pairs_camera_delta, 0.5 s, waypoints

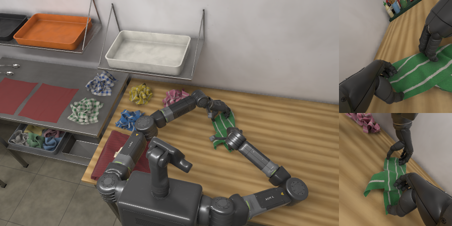R 310 150 1481, 11 60 80, 13 -80 58, 57, tips 15 11 124, 21 83 125, 4 83 125, -13 84 122, -28 85 110. L 277 28 1584, 13 61 78, -95 30 -8, 57, tips 14 -11 124, 21 -83 125, 4 -83 125, -12 -83 122, -28 -86 109. Base. Camera 1293, -10 -62 -78

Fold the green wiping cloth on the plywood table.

R: position x=+1 y=+1 z=+8 rotation rx=-0.6 ry=+0.0 rz=+0.1 grip=-30 thumb thumb_x=+1 thumb_y=+23 thumb_z=-4 index index_x=-1 index_y=-13 index_z=-1 middle middle_x=+1 middle_y=-7 middle_z=-1 ring ring_x=+0 ring_y=-8 ring_z=+0 little little_x=+0 little_y=-7 little_z=+0 | L: position x=+4 y=+4 z=+5 rotation rx=-0.1 ry=+0.0 rz=+0.1 grip=-27 thumb thumb_x=+2 thumb_y=-22 thumb_z=-3 index index_x=+0 index_y=+12 index_z=+0 middle middle_x=+0 middle_y=+6 middle_z=+0 ring ring_x=+0 ring_y=+6 ring_z=+0 little little_x=+0 little_y=+7 little_z=+0 | base forward=+0 left=+0 turn_left=+0.0
